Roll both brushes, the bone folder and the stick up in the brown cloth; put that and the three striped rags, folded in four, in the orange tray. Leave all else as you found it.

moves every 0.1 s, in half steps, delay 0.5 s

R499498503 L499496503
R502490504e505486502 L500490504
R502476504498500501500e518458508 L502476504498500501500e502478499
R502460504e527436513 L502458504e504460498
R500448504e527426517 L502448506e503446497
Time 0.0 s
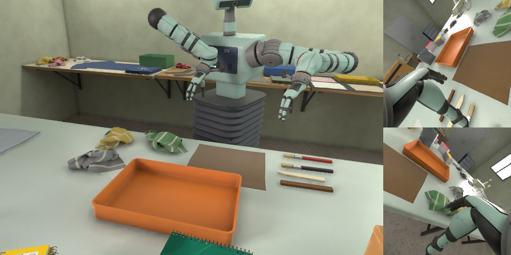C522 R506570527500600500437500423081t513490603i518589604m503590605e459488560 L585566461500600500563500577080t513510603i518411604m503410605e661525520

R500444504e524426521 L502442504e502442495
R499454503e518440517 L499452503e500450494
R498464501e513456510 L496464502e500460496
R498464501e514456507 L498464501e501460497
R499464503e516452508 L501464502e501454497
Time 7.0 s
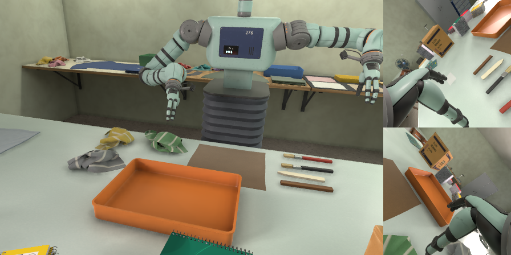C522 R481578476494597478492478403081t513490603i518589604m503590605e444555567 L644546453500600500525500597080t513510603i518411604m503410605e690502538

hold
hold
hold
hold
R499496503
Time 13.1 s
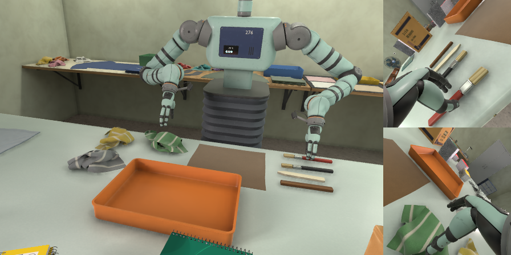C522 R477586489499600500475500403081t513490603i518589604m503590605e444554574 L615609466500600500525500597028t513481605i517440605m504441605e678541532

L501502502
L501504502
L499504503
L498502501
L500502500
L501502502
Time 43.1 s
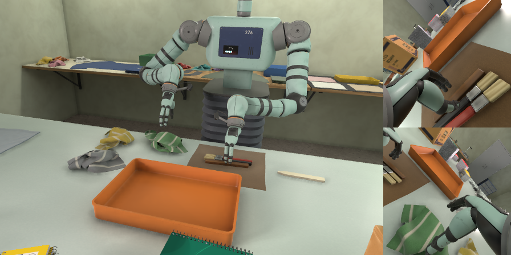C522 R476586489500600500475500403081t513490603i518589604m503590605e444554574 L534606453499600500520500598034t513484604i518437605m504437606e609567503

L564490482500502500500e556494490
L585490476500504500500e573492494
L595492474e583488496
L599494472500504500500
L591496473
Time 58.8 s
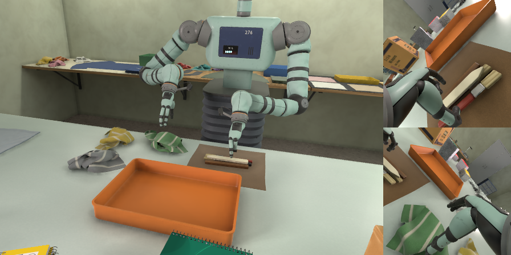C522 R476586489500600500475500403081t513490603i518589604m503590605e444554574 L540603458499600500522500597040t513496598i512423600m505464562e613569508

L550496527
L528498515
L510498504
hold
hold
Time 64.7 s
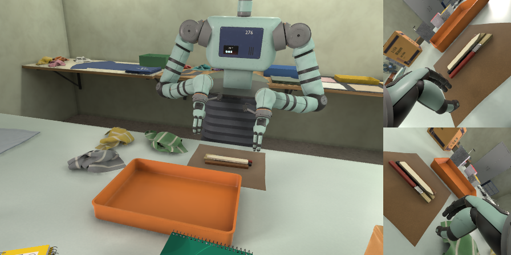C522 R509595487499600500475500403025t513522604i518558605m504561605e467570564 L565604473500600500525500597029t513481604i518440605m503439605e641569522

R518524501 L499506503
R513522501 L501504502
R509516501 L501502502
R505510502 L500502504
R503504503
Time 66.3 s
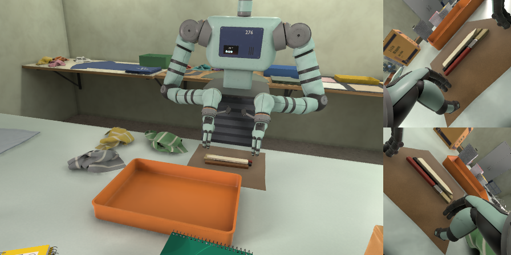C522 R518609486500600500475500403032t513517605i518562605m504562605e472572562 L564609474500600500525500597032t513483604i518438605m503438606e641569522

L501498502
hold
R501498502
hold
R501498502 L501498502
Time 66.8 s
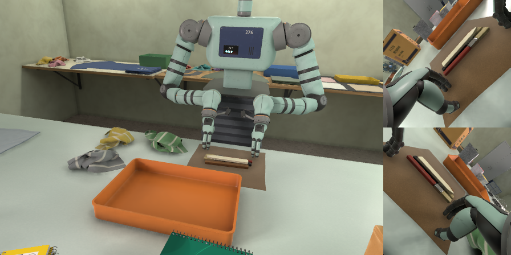C522 R518611486500600500475500403032t513517605i518562605m504562605e471571562 L564611473500600500525500597032t513483604i518438605m503438606e640569522

R501500502 L501500502
R501502502
R501502502
L499498503
L499500503
R499500503
Rt500502500i500499501m500498501 L501500502t500498500i500502500m500502500
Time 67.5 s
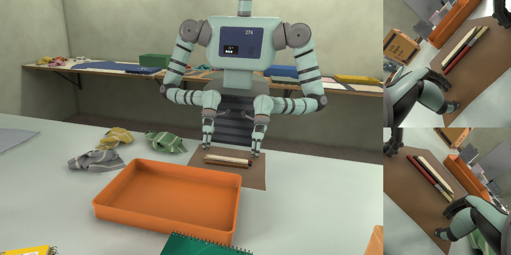C522 R518611486500600500475500403032t513517605i518562605m504562605e471571561 L564611473500600500525500597032t513483604i518438605m503438606e641569522

Rt500506499i500499500m500499500 Lt501488498i500508499m500504499
R500502500t501516497i500492499m500496499 Lt502476493i499515496m500508497
Rt502525492i500485496m500492497 Lt503471489i499519493m500511496
Rt502520493 L500500500t501484495i500511497m500507499
Rt500507498i500494499m500496500 Lt498518505i501488503m500494502
Rt499496502i500501501
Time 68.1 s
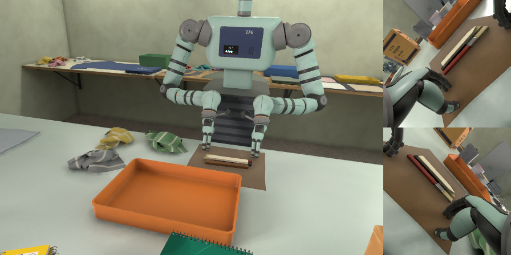C522 R518612486500600500475500403031t513518605i518561605m504561605e471571562 L564612473500600499525501597031t513482604i518439605m503439605e640569522

Rt499497502i500500501 Li500488503
Rt500499501i500499500m500498500 Lt500509502i500492502m500495502
Rt500501500i500498499 Lt500507502i500493502m500496502
Rt500502500i499498500m500498500 Lt500506501m500498501
Lt500506501i500494501
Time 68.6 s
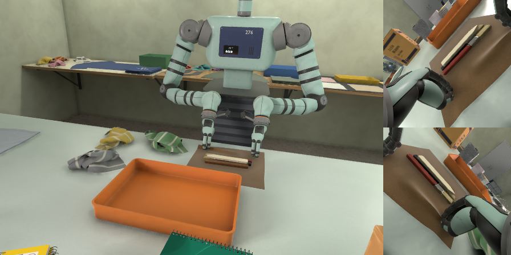C522 R518612486500600500475500403001t514538599i518550603m504554603e471571561 L564612473500600500525500597008t513468602i518448603m503446604e640569522

Rt500498502i500501501m500500501
Rt500496502
Rt500496502i500502501
Rt500497501 Lt501504500i501496500
Rt500497501i500502501
hold
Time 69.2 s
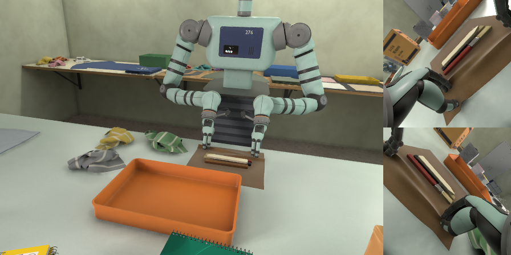C522 R518612486500600500475500403001t513537601i517549604m504552604e471571561 L564612473500600499525501597028t512481605i517441606m503440605e640569522

Rt500497501 L501502502
Ri500502501 Li500498500
Lm501500500
Rt500505498i500497499m500498499 Li500499500
Rt502516493i500490496m500494498 Lt500502501
Rt503525487i499484493m500490497
R500500500t503523487i499485493m500492497 Li499500500m499500500
Ri500484493 Li500501500
R501502502t504523487m501495497 Li500502500
Lt500502500
Ri503483492m501494497 Lt500501500
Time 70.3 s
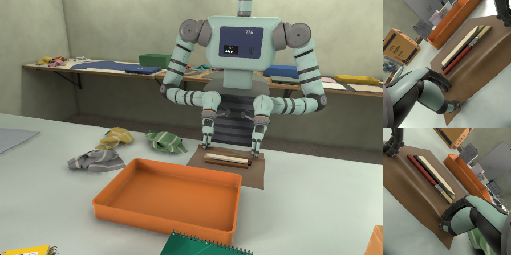C522 R518612486500600500475500403000t514536602i518547604m504550604e471571561 L564612473500600500525500597030t513482604i518438605m504440605e640569522

Li500501500
Rt505523487
hold
hold
Rm500493497
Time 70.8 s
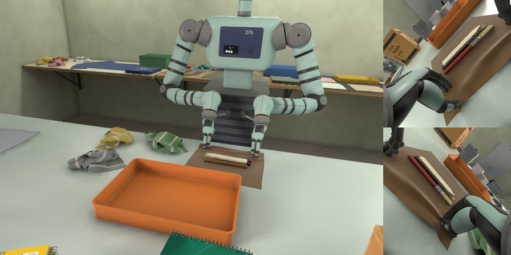C522 R519612486500600499475500403000t511538601i514548604m504546603e471571561 L564612473500600500525500597029t513482605i518440605m503440605e640569522

hold
L501504502
Ri499482492
L501502502
R500504500t504523487 Lm500501500
R498504501 Lt500501500
Rm500493497
hold
R498502501t504524486
Ri500482491 Lt500500501
L500504500
hold
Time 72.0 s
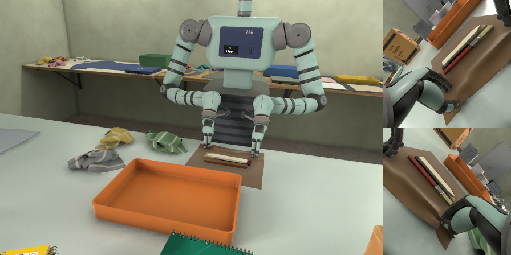C522 R519612486501600499475500403000t513539602i517547604m504546603e471571561 L564612473500600500525500597028t513481604i518440605m503441605e640569522

L501502502
hold
Lt500500499
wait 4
L500502500m500499500
hold
L500504500
hold
L501502502
hold
Lt500500501
R499504503 Li500499500
hold
R498502501
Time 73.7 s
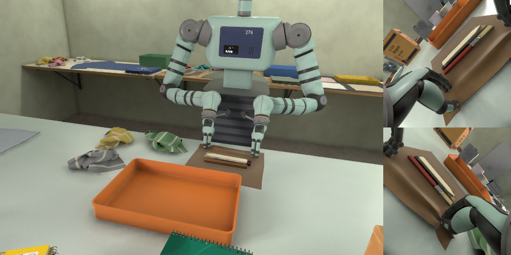C522 R519612486501600499475500403000t513539602i517547604m504546603e471571561 L564612473500600499525501597028t513481604i518441605m503440605e640569522

hold
hold
Li500501500
hold
hold
hold
Lt500501500
L500502500
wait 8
L500504500
hold
L501502502
hold
hold
Lt501501500i500499500
hold
hold
hold
hold
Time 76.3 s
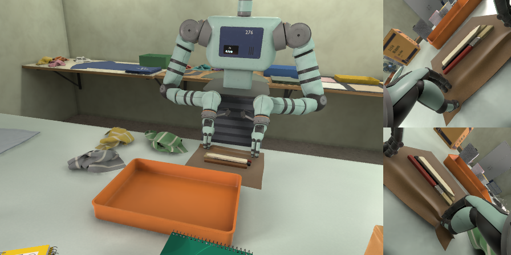C522 R518612486501600499475500403000t513539602i517547604m504546603e471571561 L564612473500600500525500597028t513481604i518440605m503440605e640569522

L500504500
hold
L501502502
hold
L500502500i500500501
hold
hold
hold
hold
hold
Li500498500
hold
Lt500499500
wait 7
Li499498500
Lt499500500
hold
Li500499500
hold
hold
Li501500500
hold
Lt500500501
hold
hold
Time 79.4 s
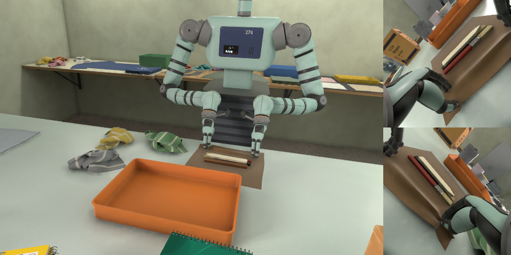C522 R518612486501600499475500403000t513539602i517547604m504546603e471571561 L564612473500600500525500597028t513481604i518440605m503440605e640569522

hold
Lt500493499i500504500m500505500
hold
Li500505500m500505500
Lt500496500i500505500m500504500
Lt500501500i499500500m501500500
Lt501488497i499508498m500504499
Lt503476491i499515495m500508497
Lt504470485i499520491m500511495
Lt503478488i500515493m500509496
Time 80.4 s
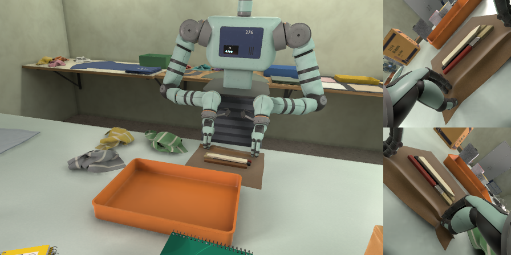C522 R518612486501600499475500403000t513539602i517547604m504546603e471571561 L564612473500600500525500597019t512476604i518444605m503445605e640569522

L501502502i501516493
hold
Lt502479489m501507498
hold
Lt502478488i493514494m501508497
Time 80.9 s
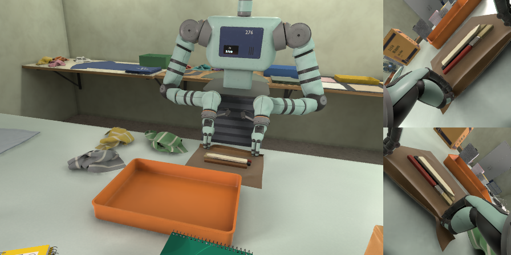C522 R518612486501600499475500403000t512539602i517547604m504546603e471571561 L564612473500600500525500597000t513464601i516452603m504452603e640569522

Li493513494m500508497
L502502499t503479488i495515493
Lt505478488i498517492
Lm500509496
R499504503
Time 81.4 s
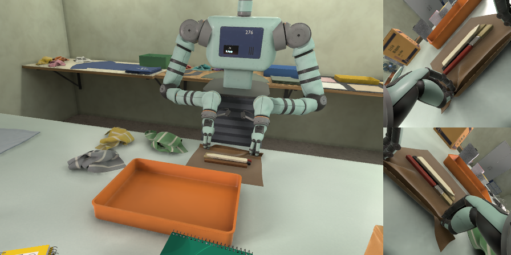C522 R518612486501600499475500403000t512539602i517547604m504546603e471571561 L564612473500600499525501597000t514462601i523456603m504454603e640569522

hold
Lt505477487i497517492m501509496
hold
hold
Li499518491m501510496
Lt506476486i500519490
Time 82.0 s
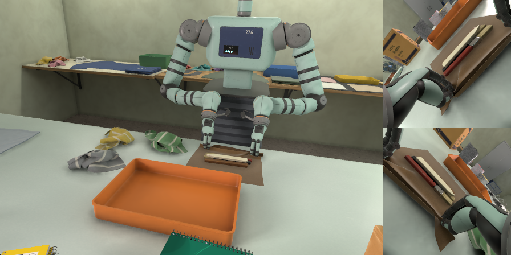C522 R519612486501600499475499403000t512539602i517547604m504546604e471571561 L564612473500600499525501597000t512461601i520455604m503454604e640569522

hold
hold
hold
R498502501
R497498499 L504498498
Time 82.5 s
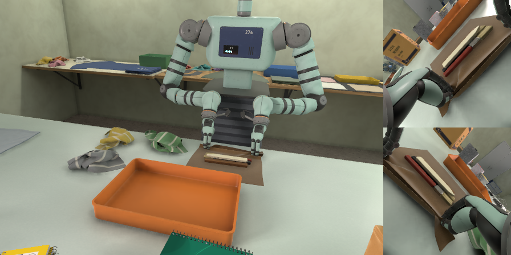C522 R519612486501600499475499403000t512539602i517547604m504546604e471571561 L564612473499600499525501597000t511462602i517454604m502455604e640569522

R497490497 L504492498
R498482494 L500484496t506475486
R498476494501500502500 L500478496
R495476493 L500476494501500497500
R496476491503500501500 L501476491503500497500i499520490
R495476487506500500500 L499476487506500498500m503510495
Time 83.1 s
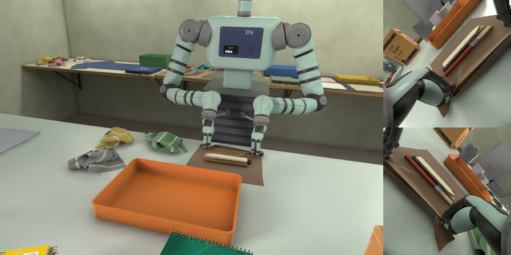C522 R519612485501600500475500403000t512538602i517547604m504546604e471571561 L564612473500600500525500597000t511462602i517454604m502455605e640569522

R493474483508500499500 L498476484508500499500
R492476482510500498500 L496478480510500498500
R493480479512500497500 L497482477511498495500t505475485m499511494
R493484479514500497500e508496466 L497484477513498495500
R493486477514500497500 L496486476515500494500e474496469
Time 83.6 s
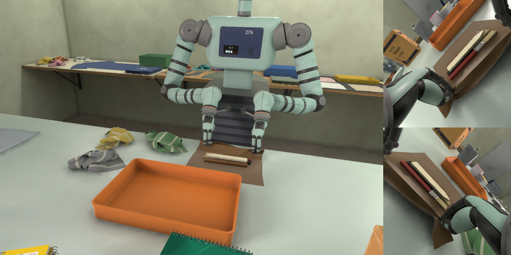C522 R518607483500600502475502403000t512539602i517547604m504546604e473572560 L564606471501600502525498597000t511461602i518454605m502455605e639570521

R490488476516500498500 L496488474516500496500t505474485i498520490
R493490477516500498500 L495490476516500496500
R494492481514500497500i500481491 L496492480514500497500
R495492487509500496500 L497492486510500498500i498520489
R498494494506500498500m500492496 L500494494506500498500m503511494
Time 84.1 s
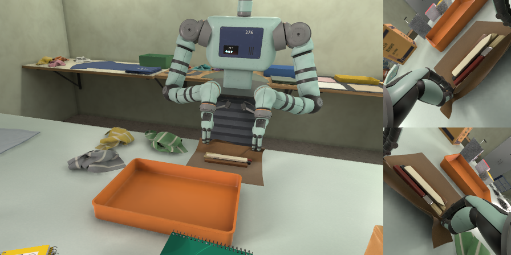C522 R517602477503599513475513404000t512539602i517547604m504546604e476571553 L562602466504599513524487596000t511461602i518455605m501455605e633570516

R498496501
L501496502
hold
hold
R496498495503500501500 L500498496503500501500
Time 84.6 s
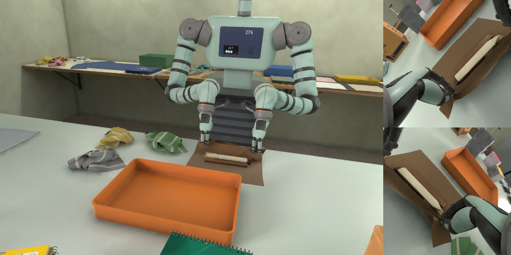C522 R515600472507597525476526406000t512539602i517547604m504546604e479570545 L561600461506597525524474594000t511461602i518455605m501456605e626569510

R495498489506500500500 L499498487506500500500
R495498483510500498500e499490472 L497500482509500496500
R491500478512500497500e494484464 L495500478512500497500
R489500474512500497500e492480460 L495500476514500497500
R491498473514500497500e494478459 L494500474516500496500
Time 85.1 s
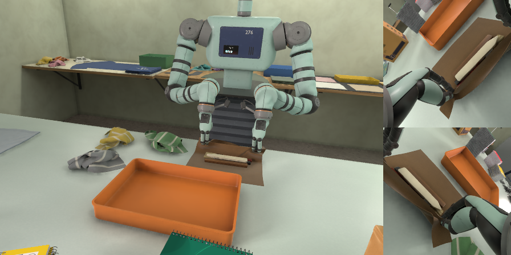C522 R515600472507596526476527407000t512539602i517547604m504546604e480570544 L561600460507596526524473593000t511461602i518455605m501456605e625569509

R492500475514500497500e501478461 L496500474516500496500
R493500477514500497500e504478464 L496500476514500497500
R493502477516500496500e498474458 L496504476516502496500
R492508475517500495500e492468454 L496508474516500496500t506474485
R490510476516500498500e500470457 L494510474516500496500
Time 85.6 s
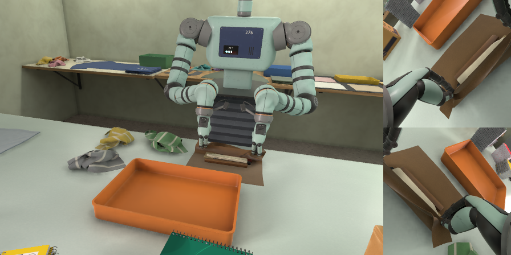C522 R514601467509593536477537410000t512539602i517548605m504546604e480566537 L559601455509593536523462590000t511461602i518455605m501456605e621567504

R490510476514500497500e509474464 L495510478516500496500
R492512480512500497500e513478469 L497512482512500497500
R494512485510500498500e512478471 L498514484510500498500i498520489
R495514487510500498500e513480473 L498516486509500496500
R495516487507500497500e515480474 L498516486507500497500t506474484
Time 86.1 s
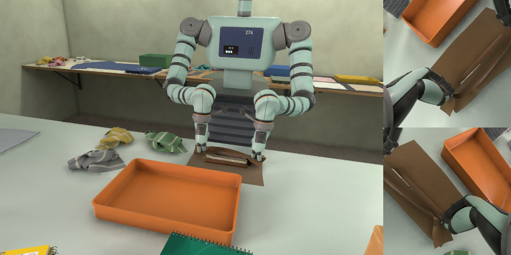C522 R512603461512586549478550416000t512539602i517548605m504546604e479560525 L558603449513586549522450584000t511461602i518455605m501456605e613562496

R494514490506500498500e513484479 L500512489506500498500i498521489
R493508494504500500500 L500508494504500498500
L501504497
hold
hold
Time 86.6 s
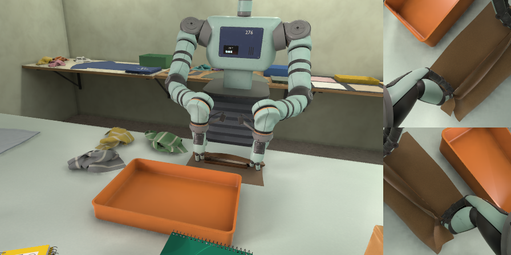C522 R511608455515579560480562424000t512539602i517548605m504546604e483554517 L556608443516578560520438576000t511461602i518455605m501456605e606557489

hold
hold
hold
hold
hold
hold
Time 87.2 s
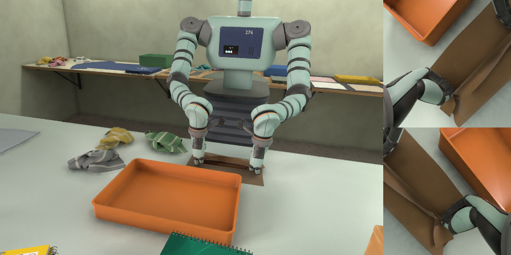C522 R510609454515577562480564426000t512539602i517548605m504546604e485551514 L556610442516577562519436574000t511461602i518455605m501456605e603555487

hold
hold
hold
hold
hold
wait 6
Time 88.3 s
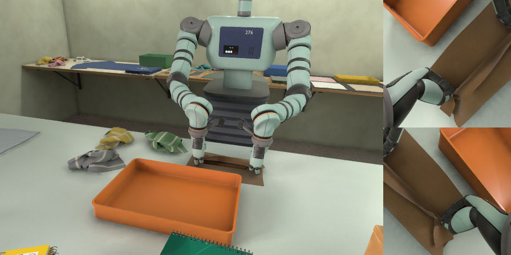C522 R510609454515577562480564426000t512539602i517548605m504546604e485551514 L556610442516577562519436574000t511461602i518455605m501456605e603555487

hold
hold
hold
hold
hold
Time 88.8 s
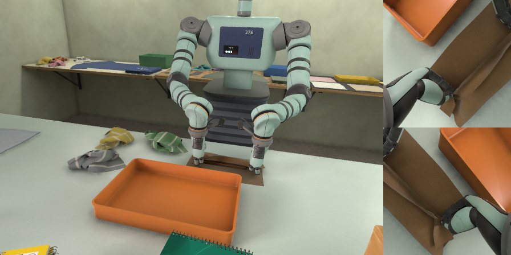C522 R510609454515577562480564426000t512539602i517548605m504546604e485551514 L556610442516577562519436574000t511461602i518455605m501456605e603555487

hold
hold
hold
hold
hold
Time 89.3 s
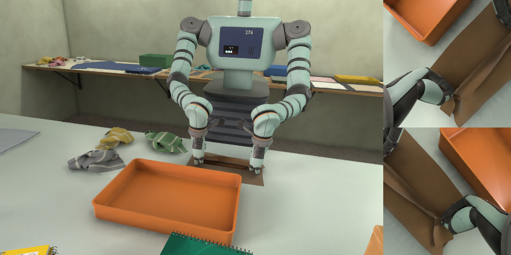C522 R510609454515577562480564426000t512539602i517548605m504546604e485551514 L556610442516577562519436574000t511461602i518455605m501456605e603555487

hold
hold
hold
hold
hold
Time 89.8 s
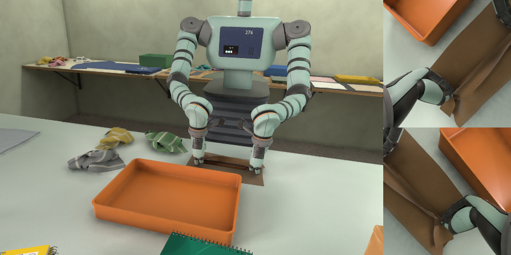C522 R510609454515577562480564426000t512539602i517548605m504546604e485551514 L556610442516577562519436574000t511461602i518455605m501456605e603555487

hold
R501496502 L501496502
hold
hold
hold
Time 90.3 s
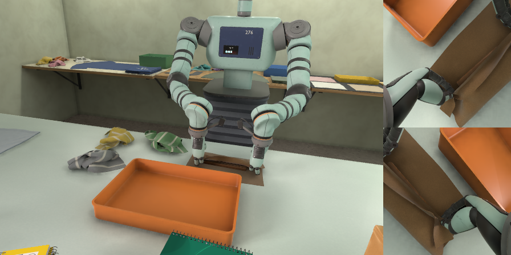C522 R510609454515577562480564426000t512539602i517548605m504546604e485551514 L556610442516577562519436574000t511461602i518455605m501456605e603555487

R501496502 L501496502
hold
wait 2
R497498503t504523487 L503498503t506474485i498520490
R494498502t503513493i500488494m500497498 L505498502t504485492i499512494m503505496
Rt501496500i501500499m500505500 Lt502504500i499498499m502496499
